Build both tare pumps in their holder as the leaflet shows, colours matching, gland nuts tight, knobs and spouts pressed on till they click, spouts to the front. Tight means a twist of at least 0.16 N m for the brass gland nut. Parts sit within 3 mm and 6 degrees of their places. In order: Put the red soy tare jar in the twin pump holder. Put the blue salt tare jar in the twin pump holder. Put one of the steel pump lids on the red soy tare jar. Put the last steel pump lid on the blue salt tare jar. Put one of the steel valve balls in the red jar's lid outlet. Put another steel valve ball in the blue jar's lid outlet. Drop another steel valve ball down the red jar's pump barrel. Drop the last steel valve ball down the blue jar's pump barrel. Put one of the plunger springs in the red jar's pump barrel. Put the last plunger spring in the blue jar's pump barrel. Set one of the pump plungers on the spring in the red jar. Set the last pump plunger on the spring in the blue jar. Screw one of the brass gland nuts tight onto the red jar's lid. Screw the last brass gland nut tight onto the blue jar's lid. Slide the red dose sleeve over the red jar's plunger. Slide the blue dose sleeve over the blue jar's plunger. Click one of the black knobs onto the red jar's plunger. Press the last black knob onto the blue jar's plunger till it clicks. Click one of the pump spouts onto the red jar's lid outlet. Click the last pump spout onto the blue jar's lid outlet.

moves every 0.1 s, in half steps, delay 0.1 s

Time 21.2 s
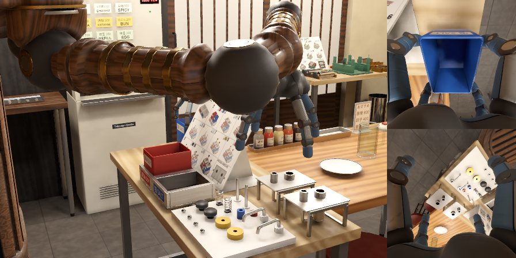C517 R550584507500600500458500591195t500390679i609500679m500609679r391500679e515528409 L499638733500600500407500536159t500590679i589500679m500411679r411500679e403554691

L497498499t500486502i473501501m499527501r530499500
Lt500470501i455502497m499544497r551498495
Lt500466499i452504494m496547494r553497493
Li455510494m491544494r548492493
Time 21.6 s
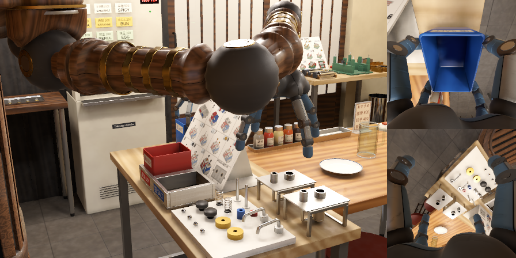C517 R550584507500600500458500591195t500390679i609500679m500609679r391500679e515528409 L499638733500600500407500536148t500587681i581493680m506420680r419507679e403554691

Lt500470498i456515493m487542493r543486493
Li456517492m486543493r542485493
Li456519492r542484493
L499494498i456520492m485543493r543482493
L493474497i456522493m484543494r543481493e502482503
L484448494i457524492m483543493r543480492
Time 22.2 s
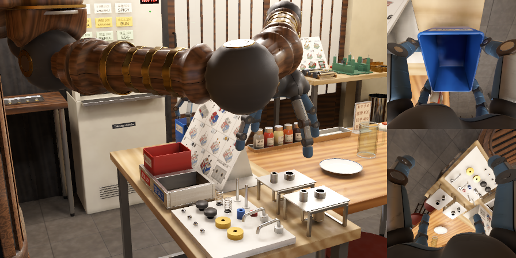C517 R550584507500600500458500591195t500390679i609500679m500609679r391500679e515528409 L499637733500600500407500536146t500586680i581493680m507420680r421508679e402552692

L460428491i457525492m482543493r543479492
L437422485500498500500i457527492m481542493r543478492
L421430479i457529492r544477492e420472518
L415440471t501470499i457530492m480542493r544475492e418474514
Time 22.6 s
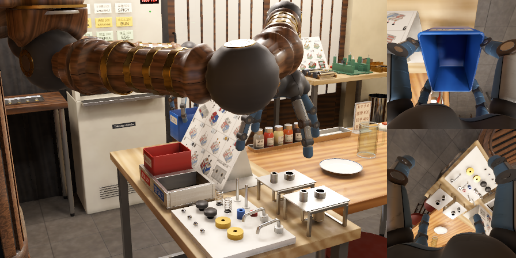C517 R550584507500600500458500591195t500390679i609500679m500609679r391500679e515528409 L489623731500600501406500535146t500586680i581493680m507420680r421508679e387546696

L414452462499500503500t501472499i457531491m479542493r544474491e416480508
L415456453t501472499i457532491m478542493r544473491e417486503
L420458443e422488499
L426460434t501471499m476542493r545472491e430488497
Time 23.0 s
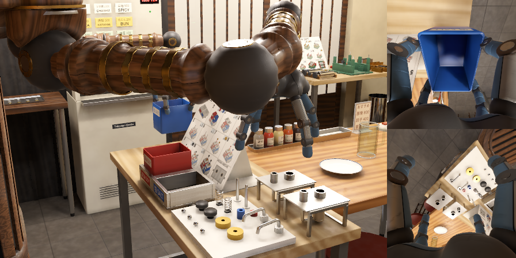C517 R550583507500600500458500591195t500390679i609500679m500609679r391500679e515528409 L470613722500600502406499535146t500586680i581494680m507420680r421507679e366542696

L437464422t501471499m475542492r545471490e443492495
L452464412e458492495
L468468403498500504500t501471499i458532491m474543492r545469490e479492497
L479472398t501471499m473543492r545468490e490492500
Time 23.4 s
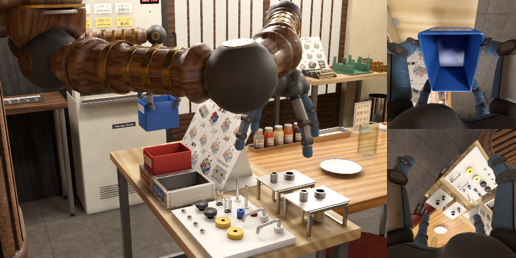C517 R550583507500600500458500591195t500390679i609500679m500609679r391500679e515528409 L458606705500600502406499535146t500586680i581493680m507420680r421507679e354540695

L493478396t501471499m472543491r545467489e508496502
L501480395t501471499m471543491e522494504
L510482394t502471499
L516486392t502471499m470544491
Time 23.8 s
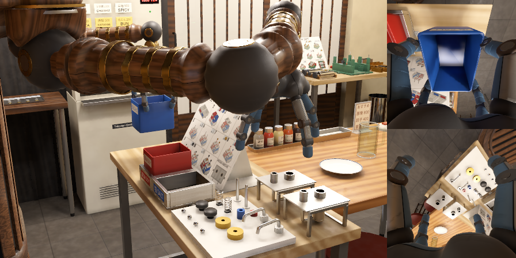C517 R550584507500600500458500591195t500390679i609500679m500609679r391500679e515528410 L457602682498600502406498535146t500586680i581493680m507420680r421507679e356539696

L522488393t502471499m469544491
L523490395499502503500t502471498i459533491e571496508
L526492396t502471499m468544490e581494505
L529492396498500501500t502471499e586500502
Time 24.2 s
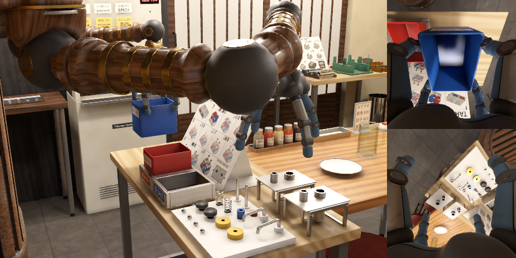C517 R550584507500600500458500591195t500390679i609500679m500609679r391500679e515528410 L462600660497600503406497535146t500586680i581493680m507420680r421507679e369538697

L531492397t502471499e591502499
L531494399t502471499e593498495
L534494400t502471499e601498489
L535494402498500501500t502471499e604500485
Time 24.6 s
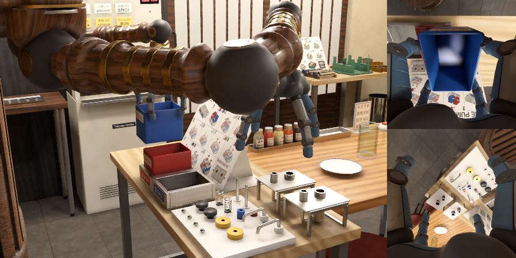C517 R550584507500600500458500591195t500390679i609500679m500609679r391500679e515528410 L469599638497600502406496535146t500586680i581493680m507420680r421507679e389538696

L535494402t502471499e608500478
L538496402t502471499i458533491e607496473
L538498402t502471499
L540498405498502501500t502471499
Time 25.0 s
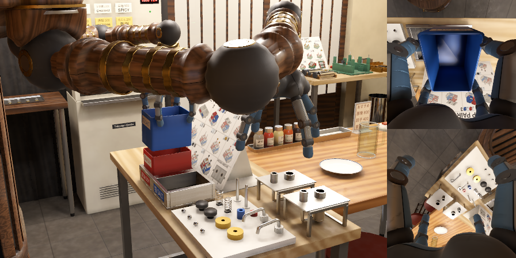C517 R550584507500600500458500591195t500390679i609500679m500609679r391500679e515529410 L477599616496600502406496534146t500586680i581493680m507420680r421507679e413537690

L540508410t502471499
L536524418500500500500t502471499
L525552444t502471499e557530464
L514578471t502471499e524544479
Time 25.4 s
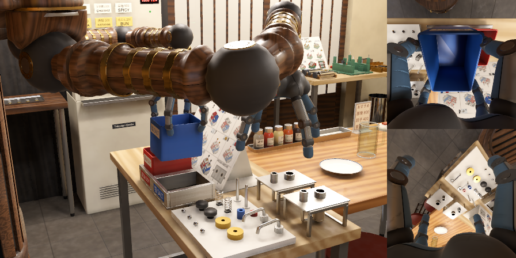C517 R550584506500600500458500591195t500390679i609500679m500609679r391500679e515528410 L486603597495600503406494535146t500586680i581493680m507420680r421507679e432541681

L503578491t502472499e502548492
L497562499t503471499i457533491e495540496
L497532502t503471499e492520503
Lt503471499e495506503
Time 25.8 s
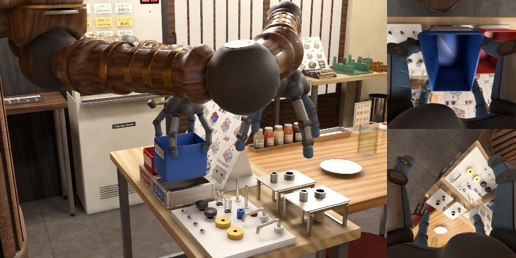C517 R550584507500600500458500591195t500390679i609500679m500609679r391500679e515528409 L488618595495600503406495535146t500586680i581493680m507420680r421507679e433548679

Lt503472499r544467490
Lt503472499
L497498502t503471499
Lt503471499
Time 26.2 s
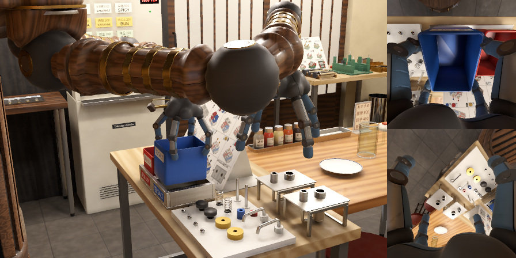C517 R550584506500600500458500591195t500390679i609500679m500609679r391500679e515528409 L488619595496600502406495535146t500586680i581493680m506420680r421507679e432548680

L497498502t503472499
L495498503t503472499
Lt503472499
Lt503471499i456533490
Lt503471499m468543490
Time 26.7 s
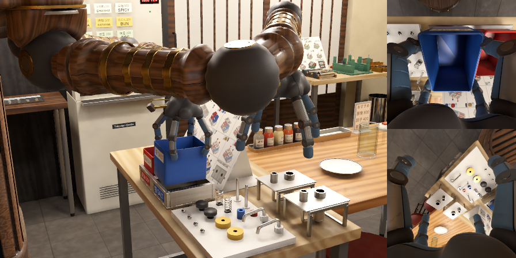C517 R550584506500600500458500591195t500390679i609500679m500609679r391500679e515528409 L487619595496600502406495535146t500586680i581493680m506420680r421507679e432548680

Lt503472499
L497500502t503472499r543467490
L499506503499500498500t503472499
L501510504498502497500t503471499
L499510503t503471499
L500508500t503472499
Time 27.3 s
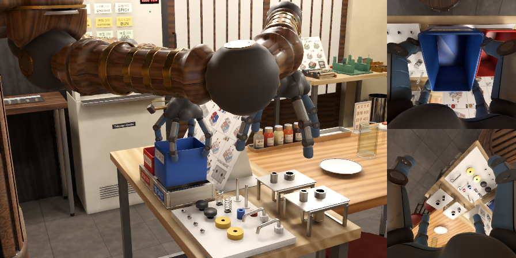C517 R550584506500600500458500591195t500390679i609500679m500609679r391500679e515528409 L488621596497600502407497536146t500586680i581493680m506420680r421507679e430550680

L505504497t503472499
L508500494t503472499
L503498498499500498500t503472499
L496500501498500497500t503471499
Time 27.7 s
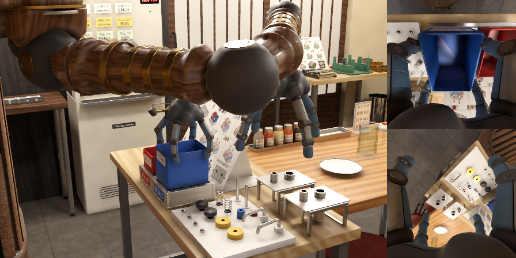C517 R550584506500600500458500591195t500390679i609500679m500609679r391500679e515528409 L489622595497600502407496536147t500586680i581493680m506420680r421508679e432551679

L492502503496500493500t503471499
L489504502496500493500t504471499
L488508503497500495500t504471499
L488510503498500497500t504471499
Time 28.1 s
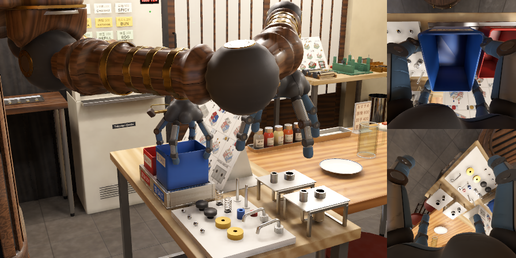C517 R550584507500600500458500591195t500390679i609500679m500609679r391500679e515528409 L488623596500600500407500536147t500586680i580493680m506420680r421507679e428552681

Lt504472499i456533490
Lt504472499
Lt504472499
Lt504472499
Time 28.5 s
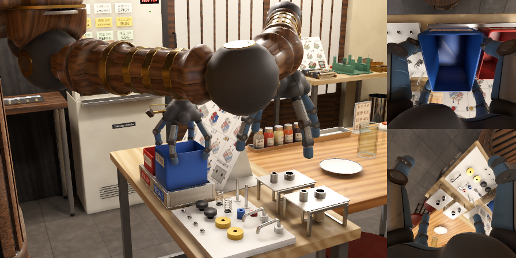C517 R550584506500600500458500591195t500390679i609500679m500609679r391500679e515528409 L488623596499600499407500536146t500586680i580493680m506420680r421507679e427552682

L494504502t504472499
L494492502t504472499
L496480501502500499500t504472499
L500470500504500502500t504472499e518476495
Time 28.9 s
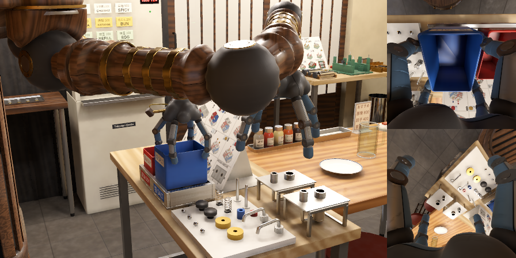C517 R550584507500600500458500591195t500390679i609500679m500609679r391500679e515528409 L487621596499600499407500536146t500586680i580493680m506420680r421507679e428552682

L503472498503500505500t504472499e525474490
L501484497t504472499
Lt504472499
Lt504472499
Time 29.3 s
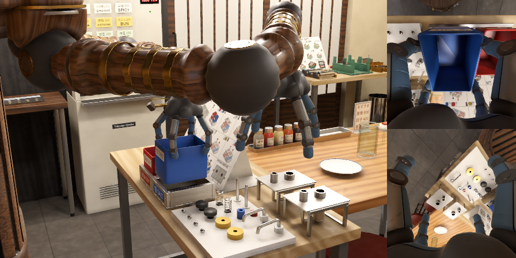C517 R550584506500600500458500591195t500390679i609500679m500609679r391500679e515528409 L488618596497600501407497536146t500586680i580493680m506420680r421507679e431548681

Lt504472499
L498500501t504472499
L498508501t504472499
L499514503t504472499
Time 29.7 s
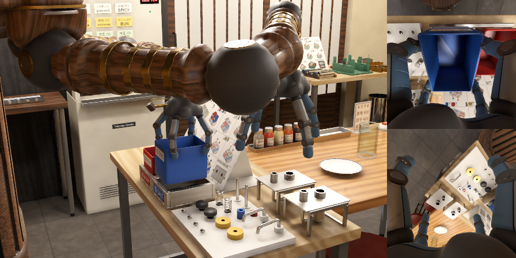C517 R550584506500600500458500591195t500390679i609500679m500609679r391500679e515528409 L488619596497600501407497536146t500586680i580493680m506420680r421507679e430549681

L499514503t504472499
L500510500t504472499
L505504497t504472499
L508500494t504472499
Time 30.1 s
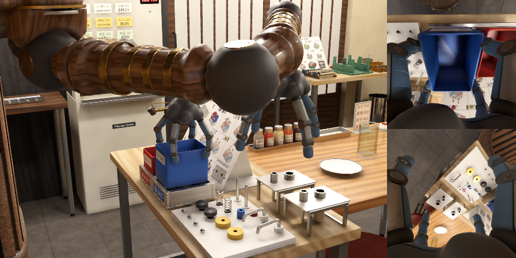C517 R550584506500600500458500591195t500390679i609500679m500609679r391500679e515528409 L489622596497600501407497536146t500586680i580493680m506420680r421507679e431550680

L505500497499500498500t504472499
L497500499498500497500t504471499
L491502501496500493500t504471499
L489504502496500493500t504471499
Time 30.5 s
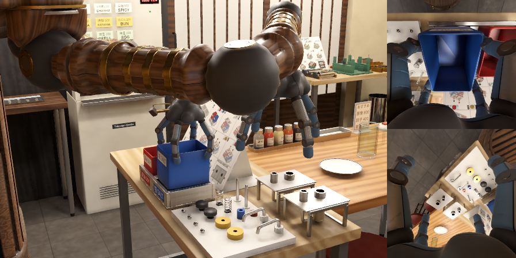C517 R550584507500600500458500591195t500390679i609500679m500609679r391500679e515528409 L489623596499600501407499536147t500586680i580493680m506420680r421508679e430551680

L488508503497500495500t504471499
L488508503498500497500t504471499
Lt504472499
Lt504472499
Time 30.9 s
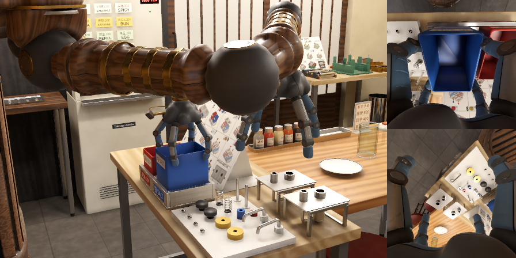C517 R550584506500600500458500591195t500390679i609500679m500609679r391500679e515528409 L488624596502600499407502536147t500586680i580493680m506420680r421507679e427553682

Lt504472499
Lt504472499
L496504501t504472499
L496520501t504472499
L496536501t504472499
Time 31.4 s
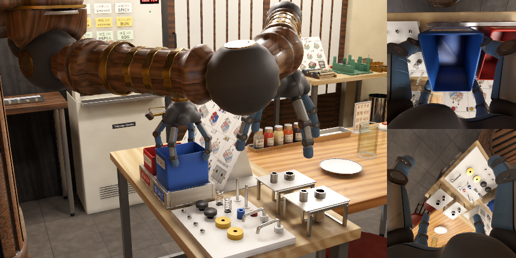C517 R550584506500600500458500591195t500390679i609500679m500609679r391500679e515528409 L488626596502600499407502536147t500586680i580493680m506420680r421507679e426554682

L496540501t504472499e496518498
L496534501t504472499
L496524501t504472499
L494516499t502481501i466518496m483534496r533482496
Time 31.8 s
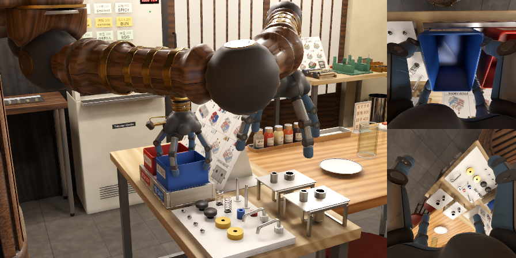C517 R550584506500600500458500591195t500390679i609500679m500609679r391500679e515528409 L488634596502600499407502536147t500586680i580493680m506420680r421507679e426558681

L494508499t501496500i493504500m496507500r507496500
Lt500501500i501500500m500499500r499500500
Lt500501500i501501500m500499500r499500500
Lt500502500i502502500m499499500r498499500
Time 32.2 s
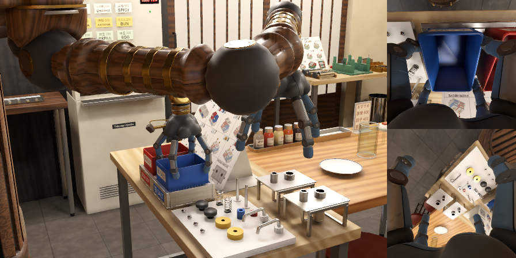C517 R550584506500600500458500591195t500390679i609500679m500609679r391500679e515528409 L488635596501600499407502536151t500588680i582491680m507417680r419508679e426558681

L496498501t500502500i502502501m499499501r498499501
Lt500506499i508504500m497493500r492497500
Lt500511499i515505500m495485500r485494500
Li516507498m495484498r487494499
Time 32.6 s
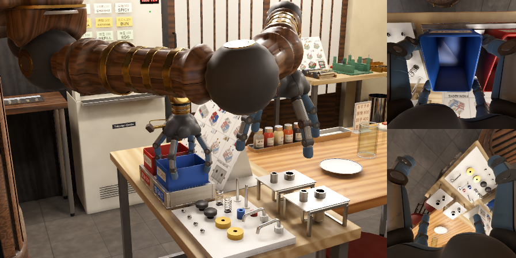C517 R550584506500600500458500591195t500390679i609500679m500609679r391500679e515528409 L488635596501600499407501536165t500594679i591495680m504410680r410505680e425558681

Lt500504500i508505499m497492499
Li501503499m498499499r497498499
Lt500499500
hold
Lr500499500
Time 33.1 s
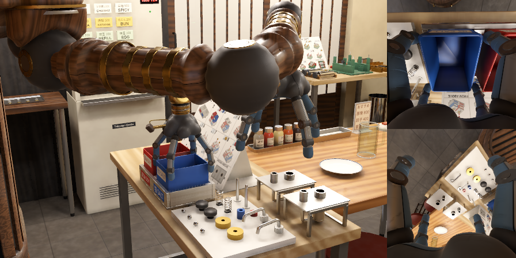C517 R550584506500600500458500591195t500390679i609500679m500609679r391500679e515528409 L488635596501600499407501536176t500598679i597500679m500403679r402500679e425559681

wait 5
L499498498
hold
L498498501
hold
Rt500501500i499500500m500499500r501500500
R502508518500506500500t500507500i494500500m500494500r506500500 L497476499
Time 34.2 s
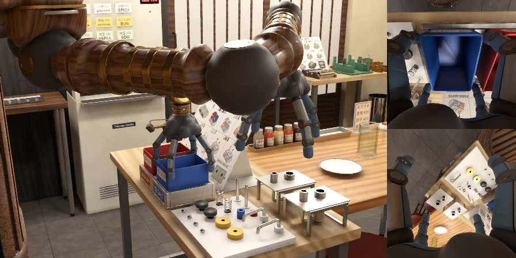C517 R550584506500600500458500591195t500390679i609500679m500609679r391500679e515528409 L488635596501600499407501536176t500598679i597500679m500403679r402500679e426558681

R509522542500512500500t500512500i488500500m500488500r512500500 L496446501
R517534564500518500500t500511500i489500500m500489500r511500500 L491432516
R523542576499522498500t500508500i489500500m500489500r511500500 L481436537e472460524
R524546585499524498500t500505500i489500500m500489500r511500500 L469448562e441462538
